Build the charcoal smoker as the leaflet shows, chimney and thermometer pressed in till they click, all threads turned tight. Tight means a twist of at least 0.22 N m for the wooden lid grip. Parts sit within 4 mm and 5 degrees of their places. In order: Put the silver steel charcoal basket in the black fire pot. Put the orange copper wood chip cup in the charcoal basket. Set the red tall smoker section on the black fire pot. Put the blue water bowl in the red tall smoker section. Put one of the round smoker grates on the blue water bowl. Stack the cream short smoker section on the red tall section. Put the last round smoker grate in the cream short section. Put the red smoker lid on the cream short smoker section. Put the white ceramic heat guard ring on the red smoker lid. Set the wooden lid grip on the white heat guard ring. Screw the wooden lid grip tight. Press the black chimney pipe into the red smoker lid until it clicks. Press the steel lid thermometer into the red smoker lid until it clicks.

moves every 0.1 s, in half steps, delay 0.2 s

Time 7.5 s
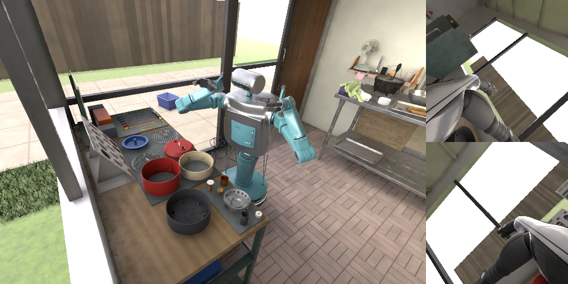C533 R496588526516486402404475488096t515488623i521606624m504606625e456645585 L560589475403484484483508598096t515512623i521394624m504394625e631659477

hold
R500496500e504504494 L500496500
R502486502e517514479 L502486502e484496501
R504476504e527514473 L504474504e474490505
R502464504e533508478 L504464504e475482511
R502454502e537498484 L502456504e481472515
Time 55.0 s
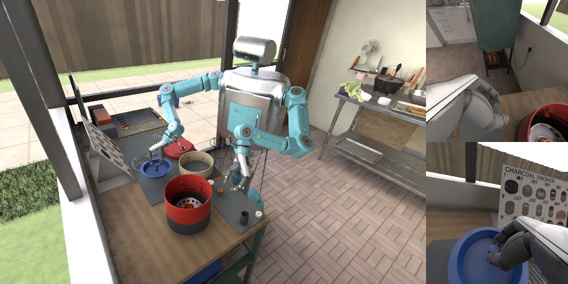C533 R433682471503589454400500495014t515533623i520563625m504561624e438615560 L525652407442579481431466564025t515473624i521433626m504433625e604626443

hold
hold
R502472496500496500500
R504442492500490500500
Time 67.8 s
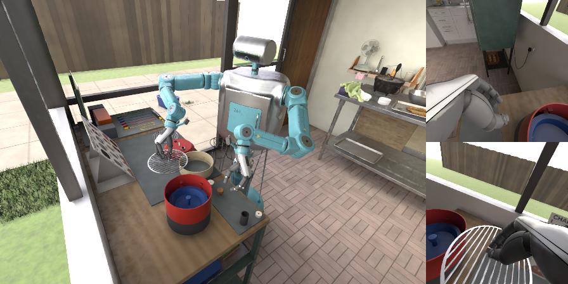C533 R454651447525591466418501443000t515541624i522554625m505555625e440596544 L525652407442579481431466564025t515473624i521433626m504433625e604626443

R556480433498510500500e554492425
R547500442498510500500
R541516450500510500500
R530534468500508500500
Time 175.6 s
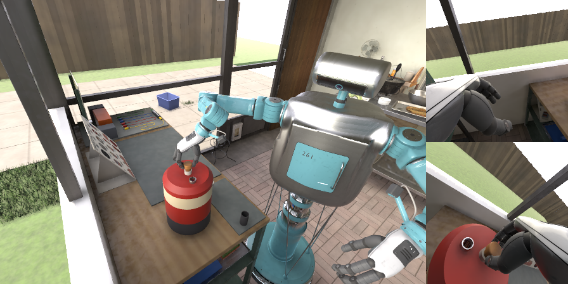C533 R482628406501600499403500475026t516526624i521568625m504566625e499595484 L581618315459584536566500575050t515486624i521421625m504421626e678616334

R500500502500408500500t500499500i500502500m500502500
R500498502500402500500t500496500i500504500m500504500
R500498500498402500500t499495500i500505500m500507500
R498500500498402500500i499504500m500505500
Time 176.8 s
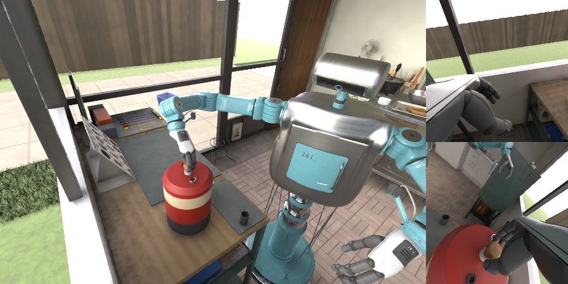C533 R482627407501600500553499415039t515520624i521574626m504574625e499595486 L581619315459584536566500575050t515486624i521421625m504421626e678616334

R500502500500434500500
R500500500502472502500
hold
hold
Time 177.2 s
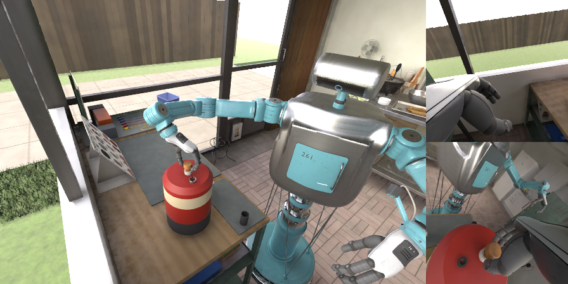C533 R482627406502600498593498463039t515520624i521574626m504574625e497595468 L581619315459584536566500575050t515486624i521421625m504421626e678616334

hold
R500500500500504500500t500505500i500495500m500496500
R500500502500508500500m500491500
R500500502500510500500t500505500i500494500m500496500
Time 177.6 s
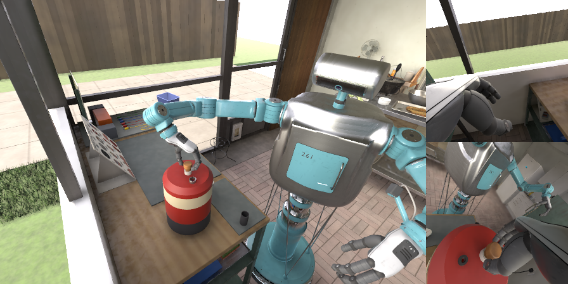C533 R482628406501600499594499465039t515520624i521574626m504574625e497595467 L581618315459584536566500575050t515486624i521421625m504421626e678616334

R500502500500510500500t500504500i500494500m500496500
R500504500500510500500t500504500i500499500m500501500
R500504500502516500500t501513497i500491498m500495499
R498506502502550500500t502527491i499482494m500491497
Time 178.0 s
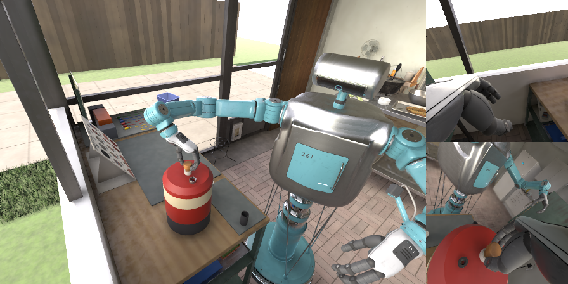C533 R482627407501600499591499460029t516525625i521569626m504568625e497595469 L581618315459584536566500575050t515486624i521421625m504421626e678616334

R500506500500588500500t504534486i499476491m500488495
R500504502500608500500t504536484i498474490m501487495
R500504500500612500500i498475490
R498504500500612500500
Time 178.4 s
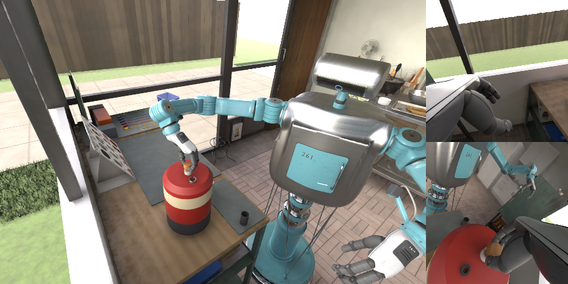C533 R482628407500600500572500430025t515527624i522567625m504567625e498596479 L581618315459584536566500575050t515486624i521421625m504421626e678616334

R498504500500608500500t505532487i499477492m500489496
R498504500500606500500t504530488i499479492
R500504500500604500500t504527490i498481494m500491497
R500504500500606500500t504525491i498482494
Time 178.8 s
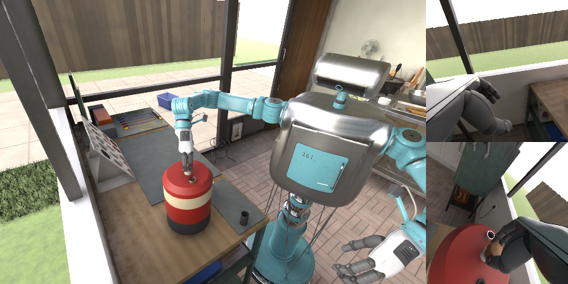C533 R483628407500600500510500400025t515528624i522567625m504567625e502595496 L581618315459584536566500575050t515486624i521421625m504421626e678616334

R498504500500610500500t504524491i498483494m501492497
R498504500500612500500t503523492e479502445
R498504500500612500500t503524492
R500504502502580500500t503528490i499481494m501491497
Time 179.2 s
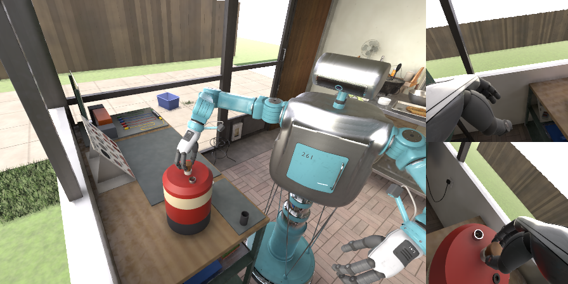C533 R483628406501600500431501428025t515527624i521568625m503567625e502595496 L581619315459584536566500575050t515486624i521421625m504421626e678616334

R500504502502538500500t504530489i499479493m501490497
Rt504530488
hold
hold
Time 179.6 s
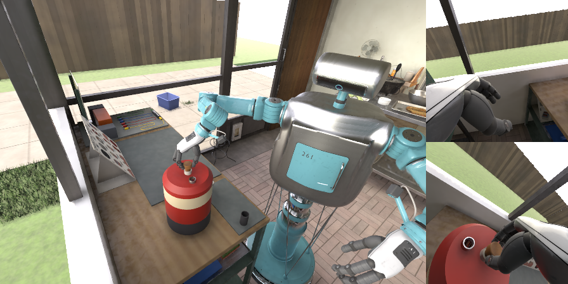C533 R482628406501600499403500476025t515527624i521567625m504567625e499595485 L581619315459584536566500575050t515486624i521421625m504421626e678616334

R498502502502496500500t502520494i499486496m500494498
R496500500502486500500t500505499i500497499m500498499
R496500500500452500500t500499500i500501500m500501500
R498498500500420498500t499499500i500502500m500502500
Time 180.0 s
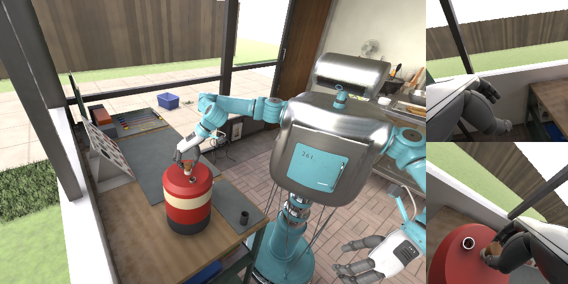C533 R482628406500600499403500475025t516527624i521567625m504567625e499595484 L581619315459584536566500575050t515486624i521421625m504421626e678616334

R498498502500402500500t499499499i500502500m500503500
R498500502498398500500t499499500i500502500m500503500
R498500502498398500500t500495500i500505500m500505500
R498498500498398500500t500495500
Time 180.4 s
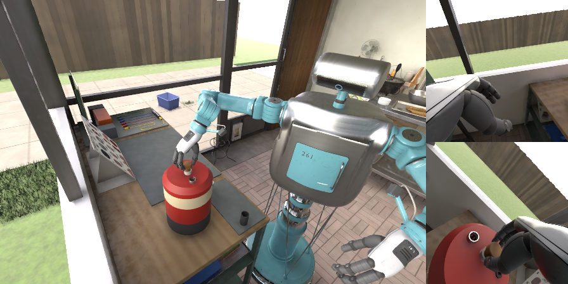C533 R482628406501600501420501440030t516524624i521570625m503568625e502595494 L581618315459584536566500575050t515486624i521421625m504421626e678616334

R498498500498398500500t500497500
R500500500498398500500i499500500m501501500
R500500500498398500500i500499500e481502447 Le500502500
R498498498498398500500
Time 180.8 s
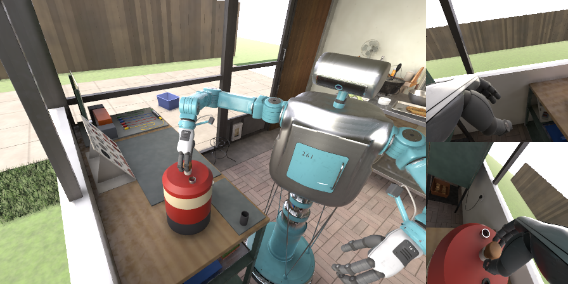C533 R482628407500600501482501402039t516520624i521574625m503573625e503595497 L581618315459584536566500575050t515486624i521421625m504421626e678616334

R498498498498398500500
R500502498500398500500
R500502500500398500500
R500500500500406502500
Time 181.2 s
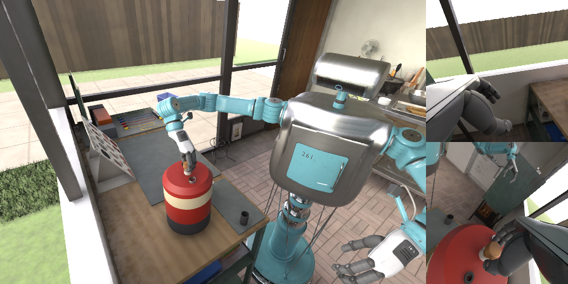C533 R482628406501600499561499420039t516519624i521574625m504574625e499595483 L581618315459584536566500575050t515486624i521421625m504421626e678616334

R502500500502440502500
R502500500
hold
hold
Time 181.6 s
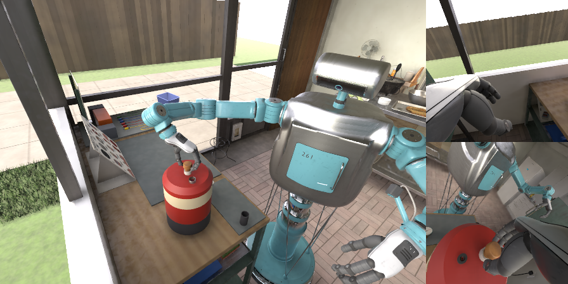C533 R482628406501600499596498470039t516519624i521574625m504574625e497596465 L581619315459584536566500575050t515486624i521421625m504421626e678616334

hold
R500500498500502500500t500505500i500495500m500495500
R500500498500506500500t500510500i500490500m500490500e500496506
R498500498500510500500t500508499i500495499m500498500e500496508
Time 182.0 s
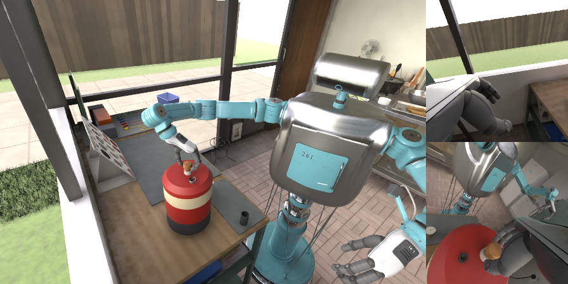C533 R482628406501600500596499472039t516519624i521574625m504574625e497596464 L581618315459584536566500575050t515486624i521421625m504421626e678616334

R498500500500512500500t501519494i499488496m500496498e499496512
R498504500500510500500t503532487i499479492m500493496
R500504500500516500500t504534486i499476491m500491496
R500506500500548500500t504534486i498474491m500489497
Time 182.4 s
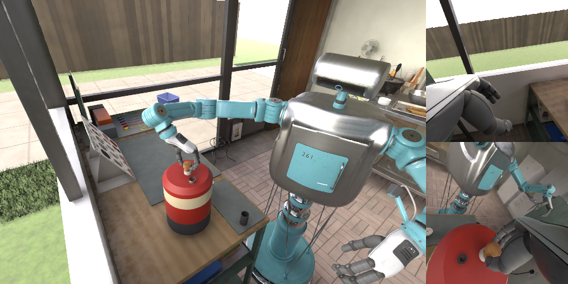C533 R482628406501600500594499467028t516526624i522569625m504568625e497595465 L581618315459584536566500575050t515486624i521421625m504421626e678616334

R500508500500582500500t505534486
R500508500500600500500
R498508500502604500500
R498508500502604498500
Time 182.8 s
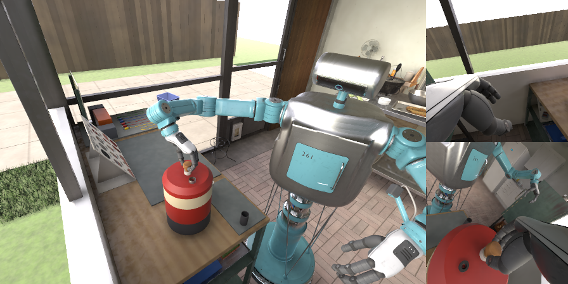C533 R482628406500600500578499437024t514528623i521569625m504566624e498596476 L581618315459584536566500575050t515486624i521421625m504421626e678616334

R498508500500604498500
R498508500500604500500
R498508500500604500500
R498508500500604500500t505533486i500476491m501493497
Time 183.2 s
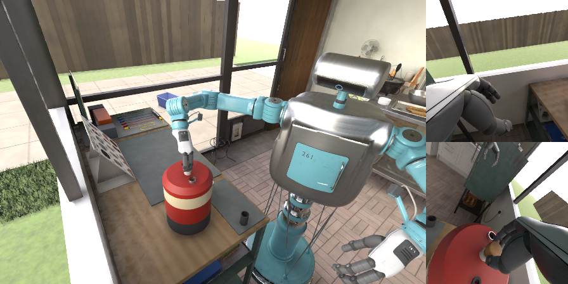C533 R482628406501600501514500401024t515527624i520568625m503565624e502595494 L581618315459584536566500575050t515486624i521421625m504421626e678616334

R498508500500598500500
R498508500500564500500t505532487i499477492
R496508500500526500500
R496508500500506500500t508532487
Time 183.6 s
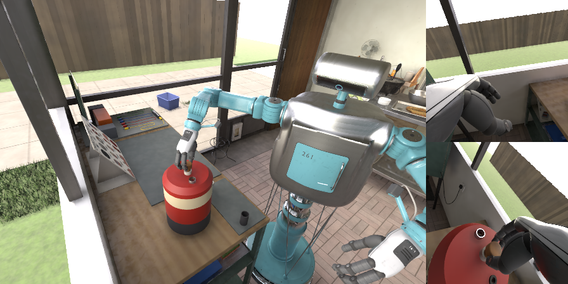C533 R482628406501600500445500417024t513528623i522567625m504566624e503594498 L581618315459584536566500575050t515486624i521421625m504421626e678616334

Ri498479493
Rt509531488
R496508500502512500500t510531488m501492498
R496508500502534500500
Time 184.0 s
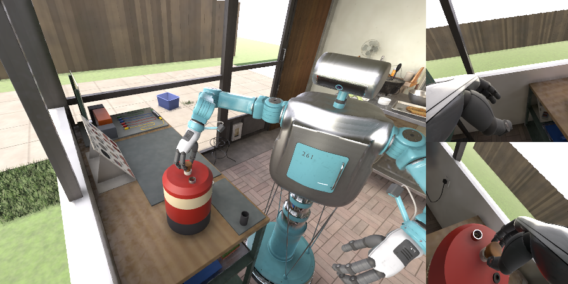C533 R482628406501600499436500423024t511528623i522567625m504566624e503594497 L581618315459584536566500575050t515486624i521421625m504421626e678616334

R496508500500538500500
R496508500500522500500t510530488i497480493m500493497
Rt510529489
Ri497481493
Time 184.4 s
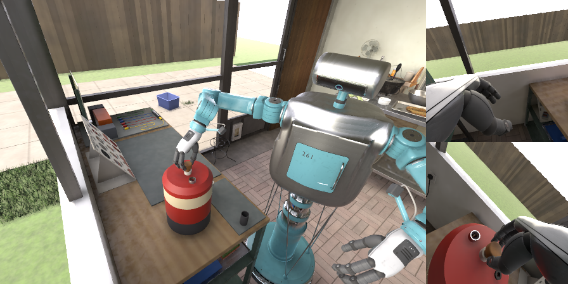C533 R482628406500600499424500435024t512527623i523567625m504566624e502595495 L581618315459584536566500575050t515486624i521421625m504421626e678616334

Rt511529489m500493498
R496508500502504500500t511531488i498480493
R496508500502522500500
R496508500502540500500e491498476 Le500502500
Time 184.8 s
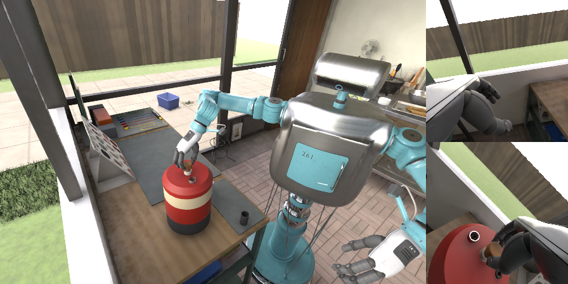C533 R482628406500600499423500437024t513527623i521567625m504566624e502595494 L581618315459584536566500575050t515486624i521421625m504421626e678616334

R496508500500532500500
hold
hold
hold
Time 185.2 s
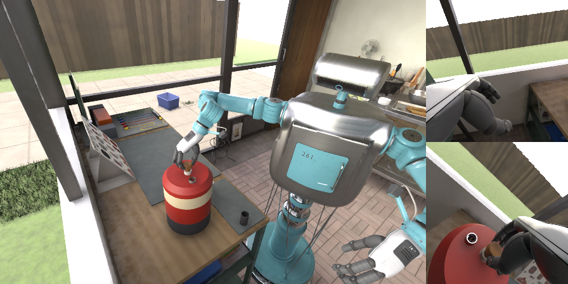C533 R482628406500600499413500451024t513527624i521567625m503566624e501594491 L581619315459584536566500575050t515486624i521421625m504421626e678616334

hold
R496508502502524498500t512530488
R496508502502542498500
R498508500502534500500
